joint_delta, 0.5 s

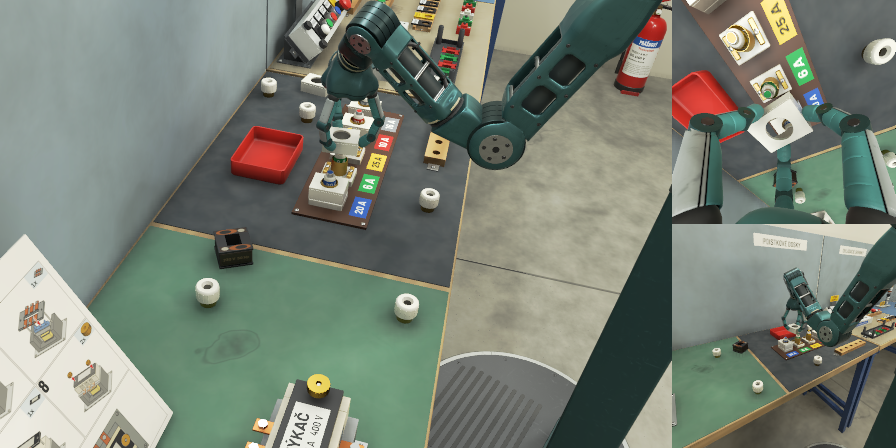R joints -25 18 113 -35 -106 -137, 461 114 120, 0 0 -100, -82 58 1, 53, tips 0 -36 152, 28 16 152, -31 18 152. Torso joints 667. Base. Camera -99 992 749, 42 -66 -62, -81 -59 8

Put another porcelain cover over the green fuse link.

R537508447475511565485t500512497i491492497m510489496 B500500500
